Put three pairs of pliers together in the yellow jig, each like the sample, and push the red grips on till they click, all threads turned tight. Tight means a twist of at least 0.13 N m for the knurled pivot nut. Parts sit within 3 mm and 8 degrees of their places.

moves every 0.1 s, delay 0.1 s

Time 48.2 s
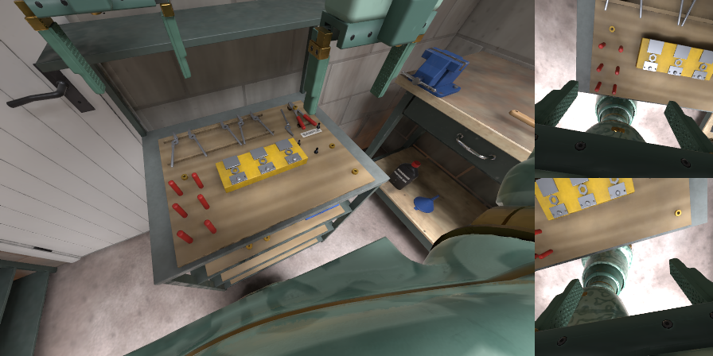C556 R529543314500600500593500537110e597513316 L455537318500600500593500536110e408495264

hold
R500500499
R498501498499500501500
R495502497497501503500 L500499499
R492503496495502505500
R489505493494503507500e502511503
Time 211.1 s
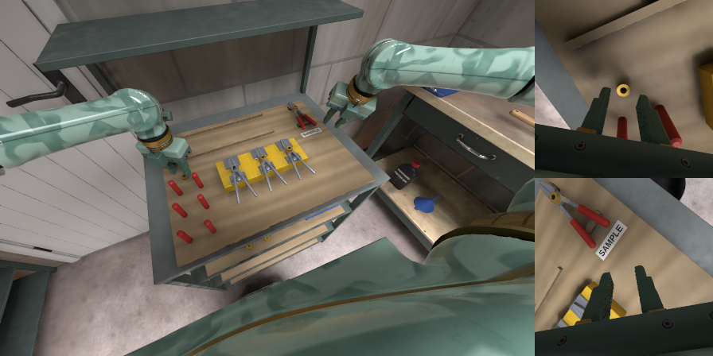C556 R554596368484593534595524478029e616533305 L435612329501600500598499483034e396540271

R542495520508500503500
R534496516507500503500
R526498512505500502500
R516498507503501501500
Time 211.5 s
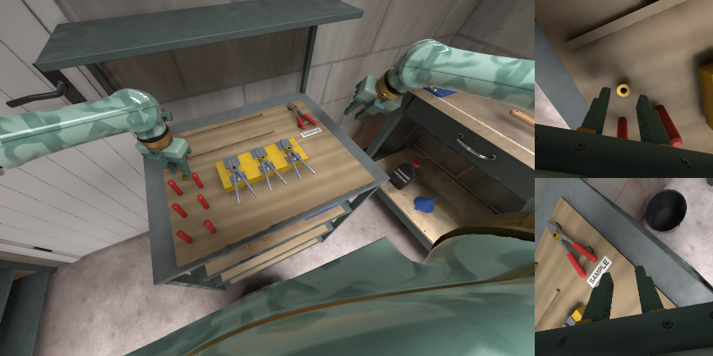C556 R570595376480588544594530482029e624537295 L435612329500600500598500483034e396540271

hold
R501499500
hold
hold
L500507500
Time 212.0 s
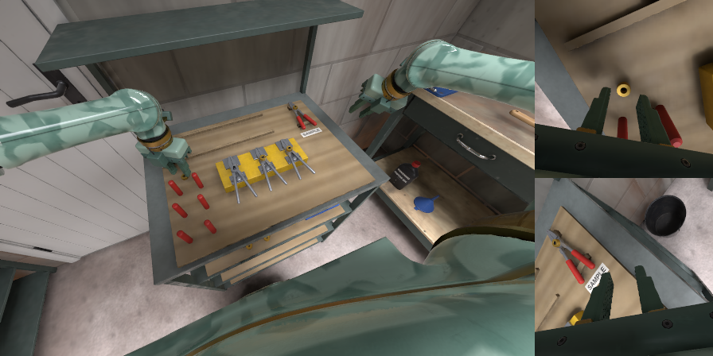C556 R573595377480587545593531482029e625537293 L435612329500600500598500483034e396540271

L500513501500501501500
L500515501
L500511500
L500507499
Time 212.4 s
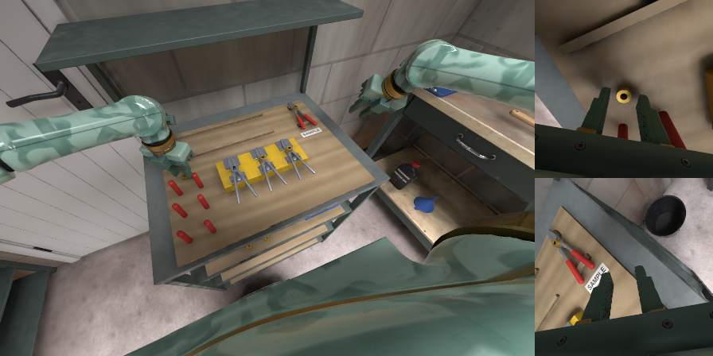C556 R573595377480587545593531482029e625537293 L435616330500600500598500482034e397543271

hold
hold
L500499500500500500466
hold
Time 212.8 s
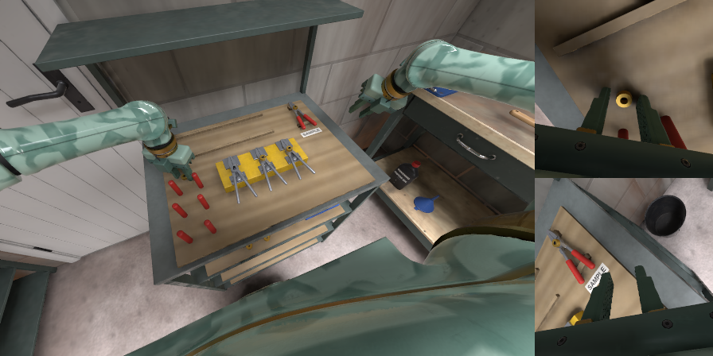C556 R573595377480587545593531482029e625537293 L435618330500600500598500482034e397544272

hold
hold
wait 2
L503488499
L509477499
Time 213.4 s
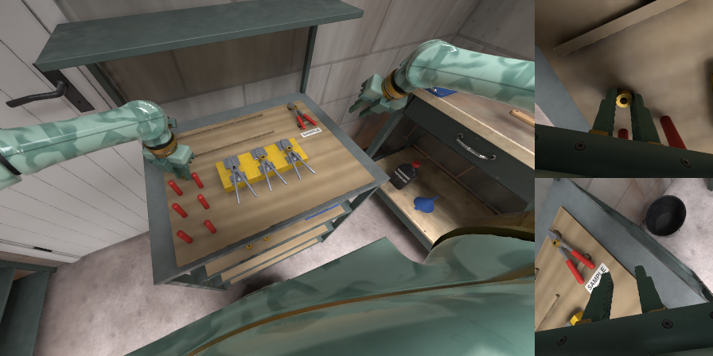C556 R573595377480587545593531482029e625537293 L435618330500600500598500482019e397544272

L523476500
L538481501
L546484501
L547485501
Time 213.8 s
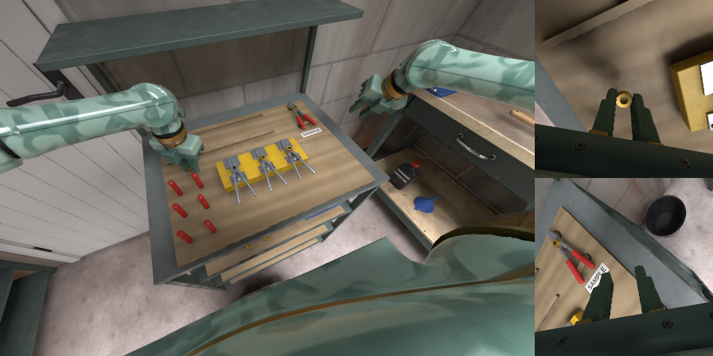C556 R573595377480587545593531482029e625537293 L447608330499600500598501482019e401539275

L547486500
L545487500
L540490501
L534494501
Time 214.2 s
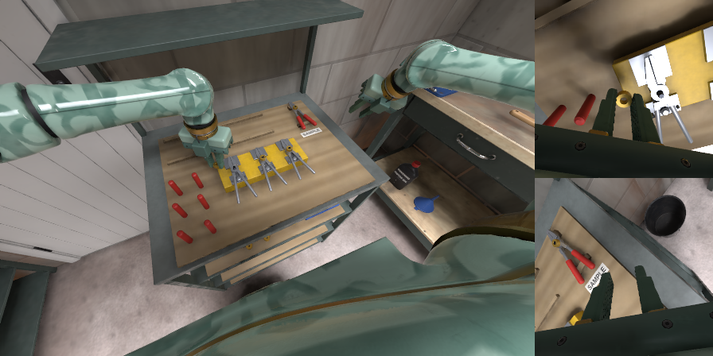C556 R573595377480587545593531482029e625537293 L466603330499600500598501482019e413535281

L525498500
L516501499
L508502499
hold
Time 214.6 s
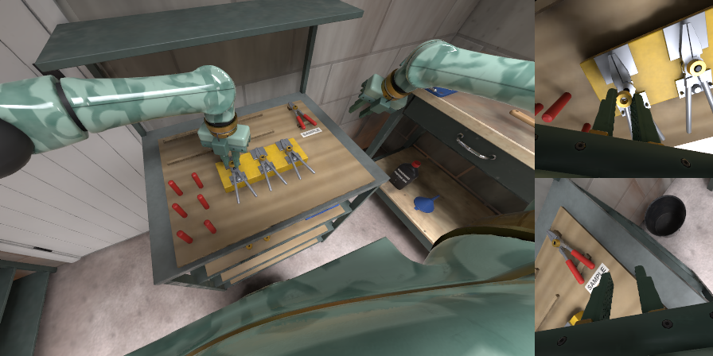C556 R573595377480587545593531482029e625537293 L476603331499600500598501482019e422534285

hold
hold
L499503500
L500507500
L500508500
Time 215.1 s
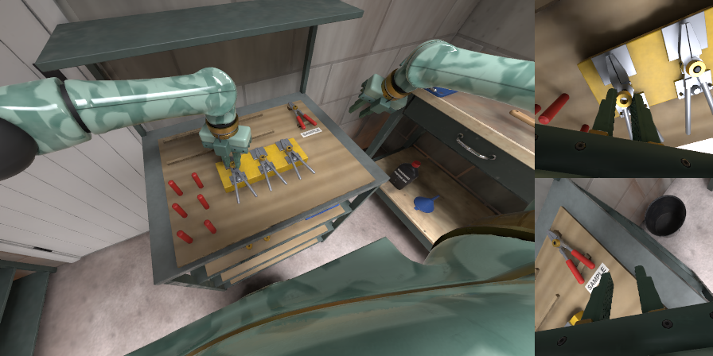C556 R573595377480587545593531482029e625537293 L476604331500600500598500482019e422535285

L500507500501500500500
L500504499
hold
hold
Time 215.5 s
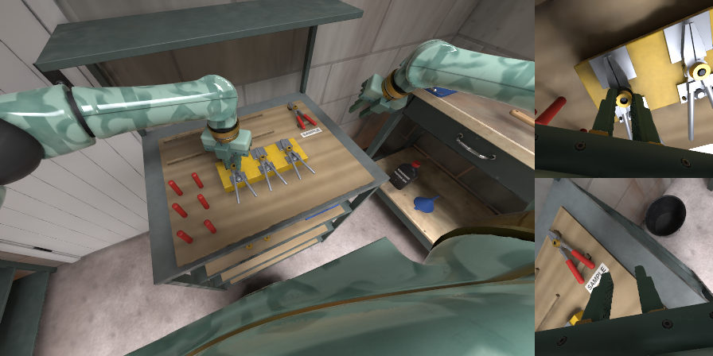C556 R573595377480587545593531482029e625537293 L476606331500600501598501482019e422536285

L500501500499522500500
L500501500500544500500
L500501500500554500500
L500501500500555500500
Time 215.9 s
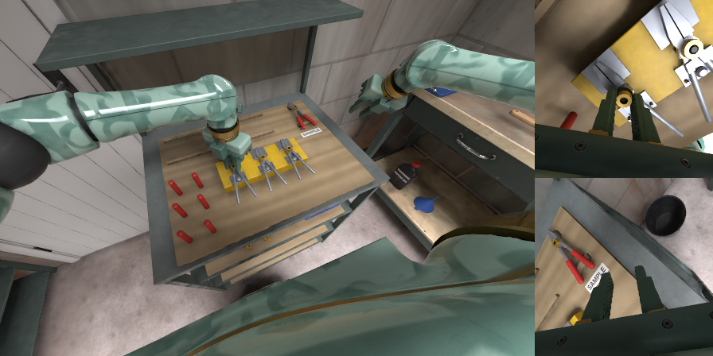C556 R573595377480587545593531482029e625537293 L476606331500600501583500445019e422539285

L500501500500555500500
L500501500500555500500
L501501500501555500500
L501501500501555500500
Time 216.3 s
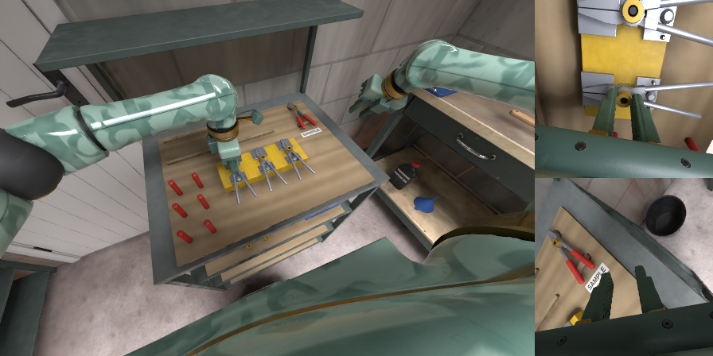C556 R573595377480587545593531482029e625537293 L476606331501600500519500402019e421545284

L501501499500555500500
L501501499500555500500
L501501499500555500500
L502501499500555500500
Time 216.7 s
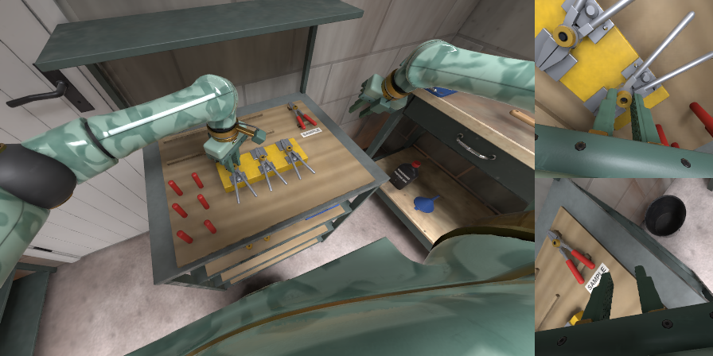C556 R573595377480587545593531482029e625537293 L476606331501600500443501418019e421551283

L502501499500555500500
L502501499500555499500
L502501499500555499500
L502501499500555499500
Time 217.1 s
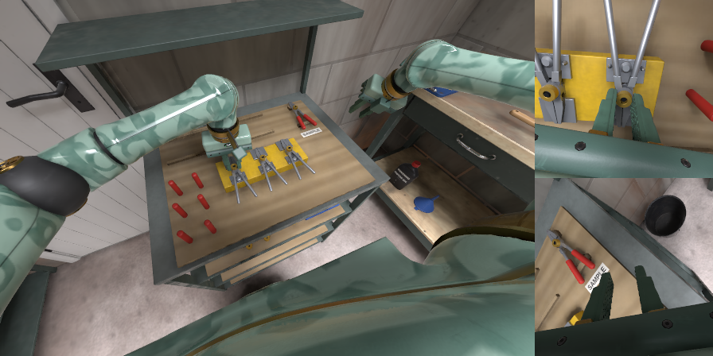C556 R573595377480587545593531482029e625537293 L476606331501600500401501483019e422555283

L502501499500555499500
L502501498500555499500
L502501498500555499500
L502501498499552500500
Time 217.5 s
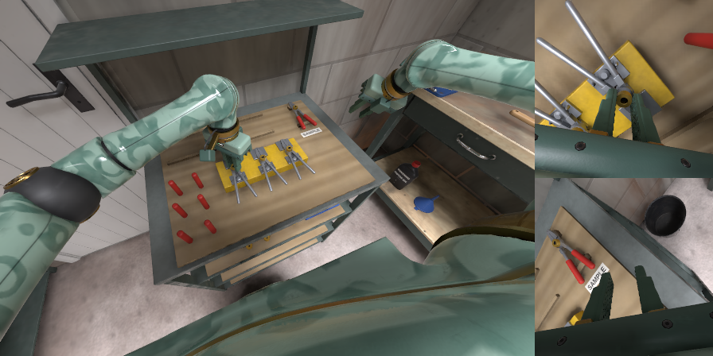C556 R573595377480587545593531482029e625537293 L476606331500600500419500558019e423560282

L502501498499534500500
hold
hold
hold
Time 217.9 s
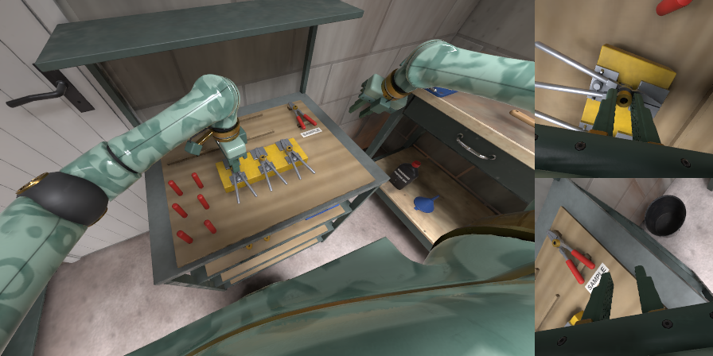C556 R573595377480587545593531482029e625537293 L476606331500600500447500585019e425563281

L502501498499501499510
hold
hold
hold
L500499500500488500500
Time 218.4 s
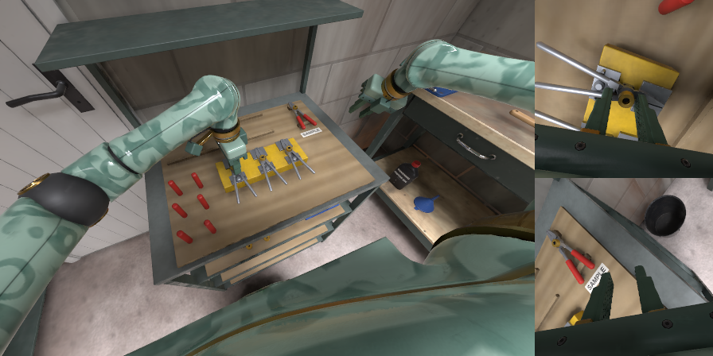C556 R573595377480587545593531482029e625537293 L476607331500600499448501586029e425563281

L500499500500467500500
L500499500500452500500
L500499499500447500500
L500499499500447500500
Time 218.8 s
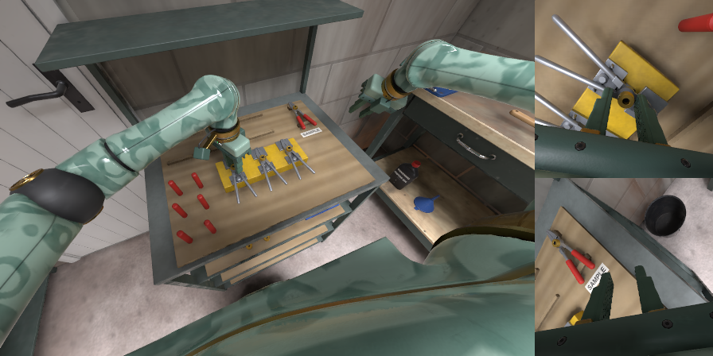C556 R573595377480587545593531482029e625537293 L476606331501600499418501558029e424560282

L499499500500447501500
L499499500500446501500
L499499500500446500500
L500499500501447500500
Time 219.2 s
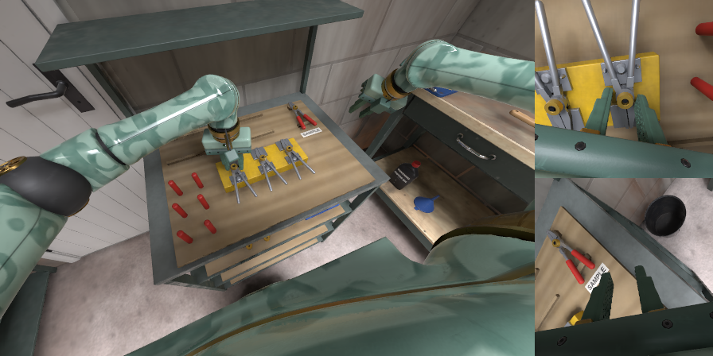C556 R573595377480587545593531482029e625537293 L476606331500600499401500483029e422555283

L500499499500447500500
L500499499500446500500
L499499500500446500500
L499499500500447500500
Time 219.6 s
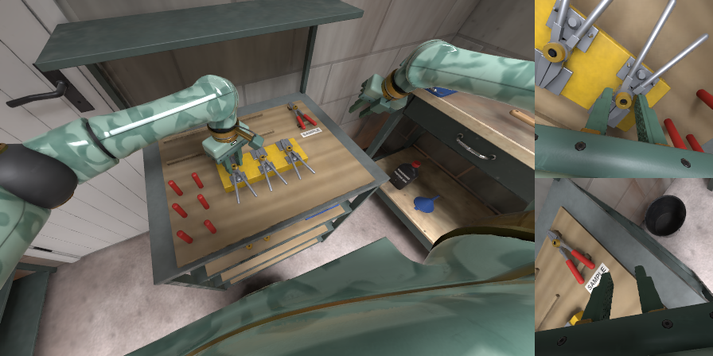C556 R573595377480587545593531482029e625537293 L476606331501600500442500418029e421550283

L500499500500447500500
L500499499500447500500
L500499499500447500500
L499498500500446500500
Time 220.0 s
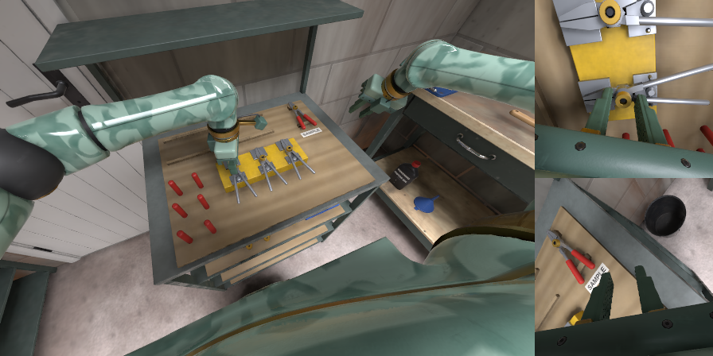C556 R573595377480587545593531482029e625537293 L476606331500600500516500401029e421544284

L500499500500446500500
L500499499499447500500
L499499500500447500500
L499499500500446500500
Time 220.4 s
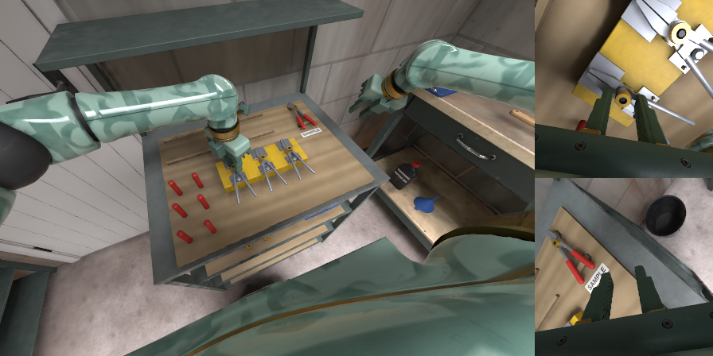C556 R573595377480587545593531482029e625537293 L476606331500600500581500442029e422538285

L500499499500447500500
L500498499500447500500
L500499500500447500500
L500499500500458500500
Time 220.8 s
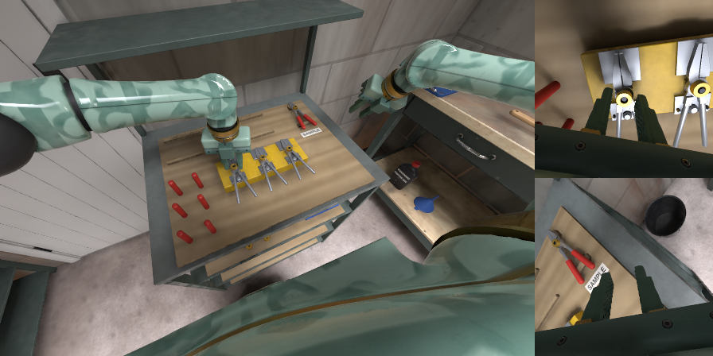C556 R573595377480587545593531482029e625537293 L476606331500600499599500516029e423532285

L500499499500479500500
hold
hold
hold
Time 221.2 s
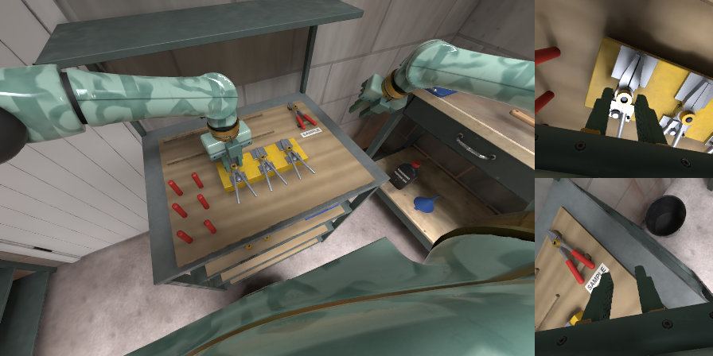C556 R573595377480587545593531482029e625537293 L476606331500600499585501552029e425529285

L500500500501500499500
L500500500501500499482
L500500500
hold
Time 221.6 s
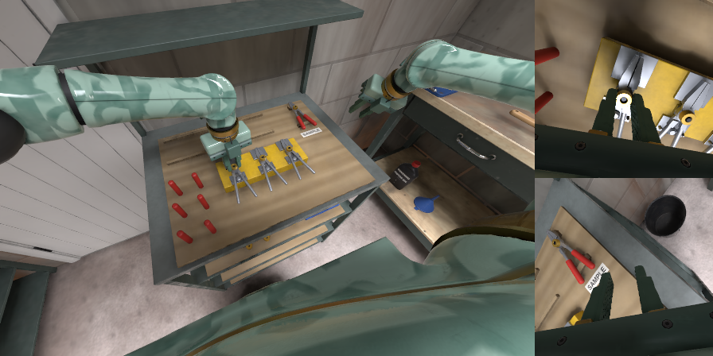C556 R573595377480587545593531482029e625537293 L476606331501600500585499552019e424529285

hold
L500500500501504500500
L500500500501522500500
L500500500500541500500
L500500500500551500500
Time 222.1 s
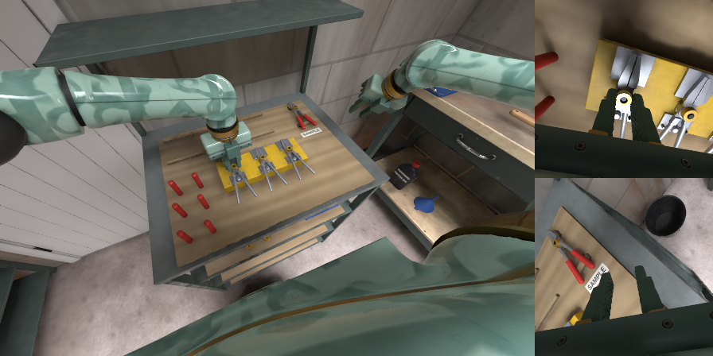C556 R573595377480587545593531482029e625537293 L476606331501600500591499540019e423531285

L500501499500553500500
L500501499500554500500
L500501499500554500500
L501501499500553500500
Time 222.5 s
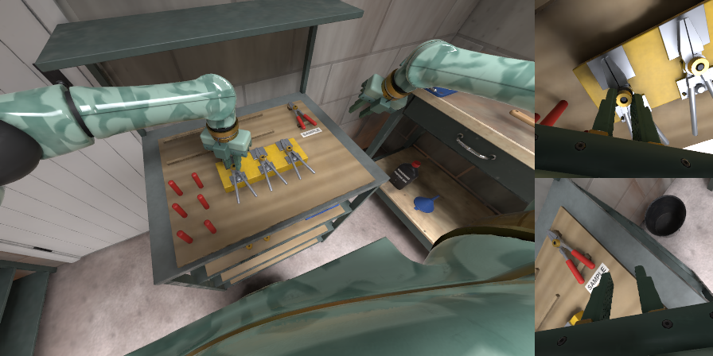C556 R573595377480587545593531482029e625537293 L476606331501600500594499466019e421537285

L501501499500553501500
L501501499500554501500
L501501499500554500500
L501501499499553500500
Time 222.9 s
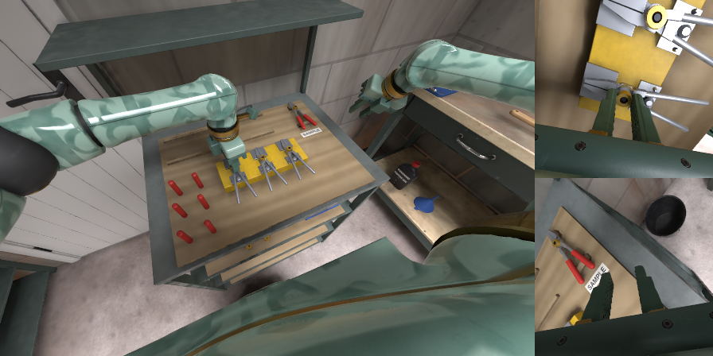C556 R573595377480587545593531482029e625537293 L476606331500600500542500409019e421543284

L501501499500553500500
L501501499500554500500
L501501499500554500500
L501501499500554500500
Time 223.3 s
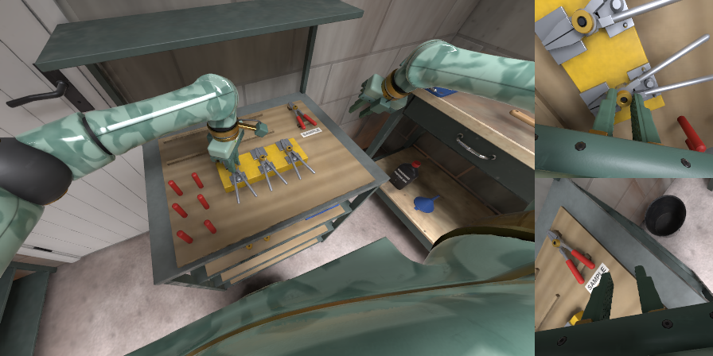C556 R573595377480587545593531482029e625537293 L476606331500600500466500406019e421549284

L501501499500554500500
L501501499500554500500
L501501499500553500500
L501501499500553500500
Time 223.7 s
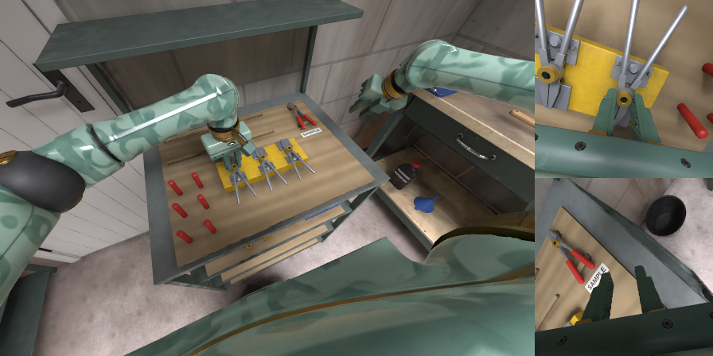C556 R573595377480587545593531482029e625537293 L476606331500600500409500458019e422554283

L501501499500554500500
L501501499500554500500
L502500499499554500500
L502500499499553500500
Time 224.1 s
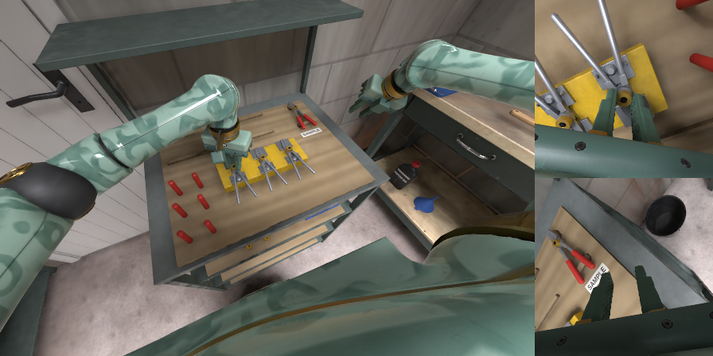C556 R573595377480587545593531482029e625537293 L476606331500600501406499534019e423559282

L502500499500550499500
L502500499500532499500
L502500499500512499500
hold
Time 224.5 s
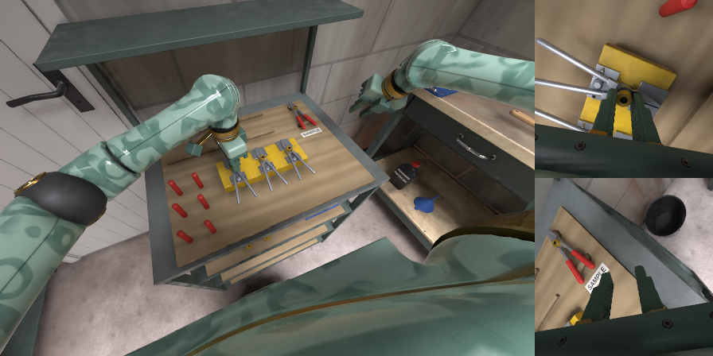C556 R573595377480587545593531482029e625537293 L476606331500600500446499584019e425563281

hold
L502500499500500500510
hold
L501500499
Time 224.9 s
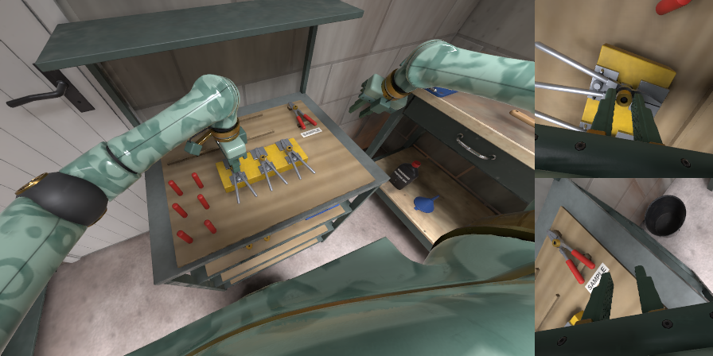C556 R573595377480587545593531482029e625537293 L476606331500600500448500585030e425563281

hold
L499500499500496499500
L500500499500478500500
L500499500500459500500
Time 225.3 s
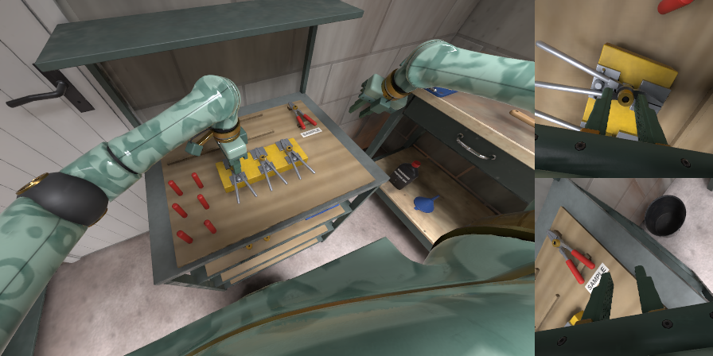C556 R573595377480587545593531482029e625537293 L476606331500600500446500584029e424563281

L500499500500449500500
L499499500500446500500
L499499499500446500500
L500499499500446500500
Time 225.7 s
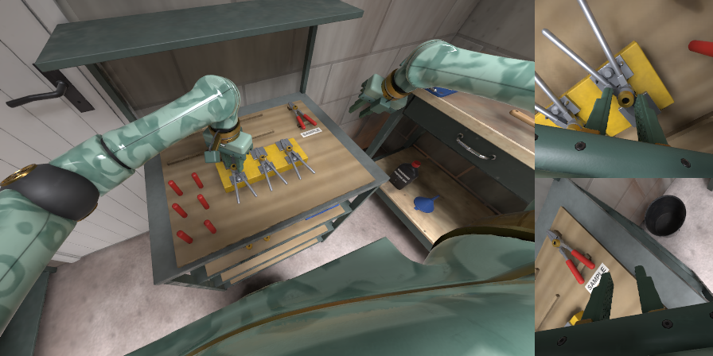C556 R573595377480587545593531482029e625537293 L476606331500600500405500532029e423558282

L500499500500447500500
L500500500500447500500
L500500499500446500500
L500499499501446500500
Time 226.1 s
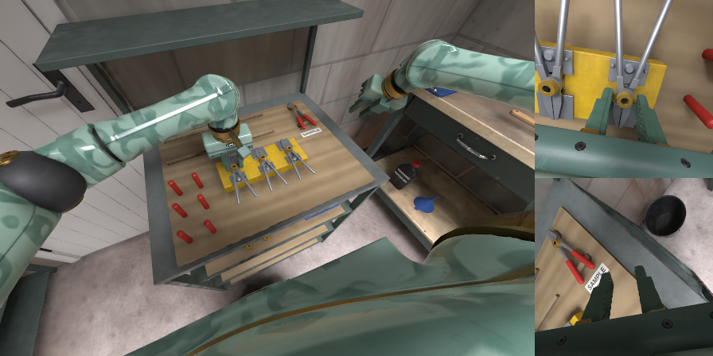C556 R573595377480587545593531482029e625537293 L476606331500600499410500456029e422553283

L500499500501447500500
L500499500500447499500
L500499500500447499500
L499499499500447500500
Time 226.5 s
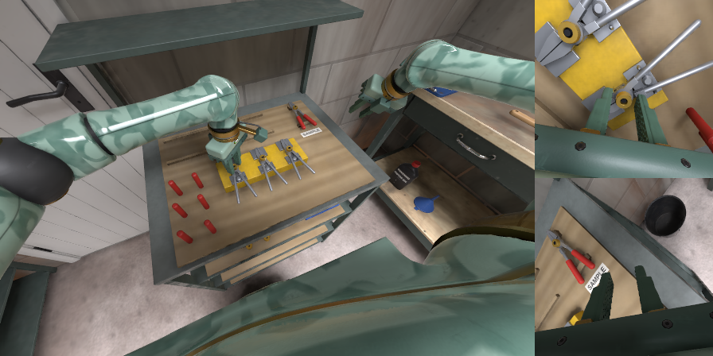C556 R573595377480587545593531482029e625537293 L476606331500600500468500405029e421548284

L500499499500446500500
L500499500500446500500
L500499500500447499500
L500499500500447499500
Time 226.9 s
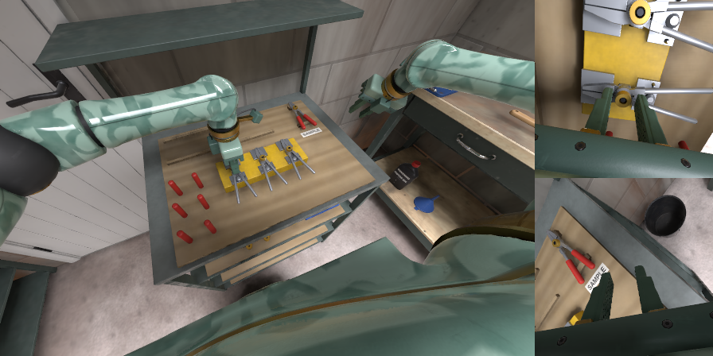C556 R573595377480587545593531482029e625537293 L476606331500600500545500411029e421542284

L499499499500446500500
L500499499500446500500
L500499500500447500500
L499500500500447499500
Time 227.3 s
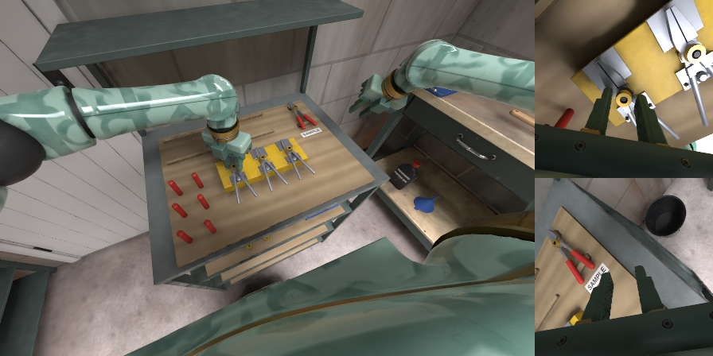C556 R573595377480587545593531482029e625537293 L476606331500600500595500469029e422536285

L499500500500447499500
L500499500500450500500
L500499499500468500500
L500499499
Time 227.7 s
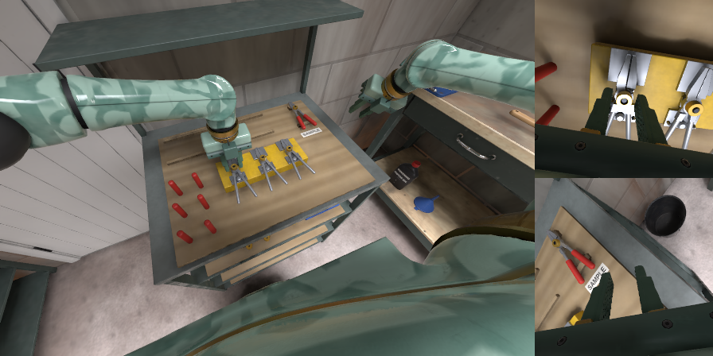C556 R573595377480587545593531482029e625537293 L476606331501600500590499543029e424531285

hold
L500499500500500500482
hold
hold
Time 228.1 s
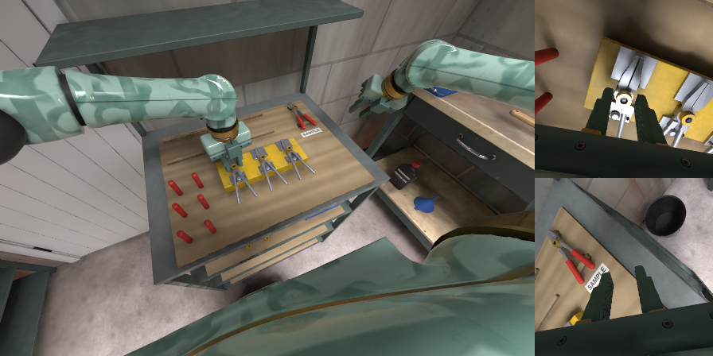C556 R573595377480587545593531482029e625537293 L476606331501600500585499552019e424530285

hold
L500500499500504500500
L500500499500522500500
L500500499500542500500
